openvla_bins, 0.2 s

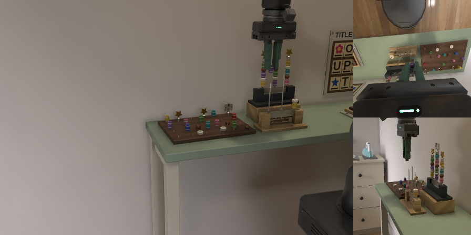R 268 -148 1112, 1 95 32, -96 9 -25, 13. Camera 1262, -1 -95 -33

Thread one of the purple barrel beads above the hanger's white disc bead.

160 119 136 128 128 128 21
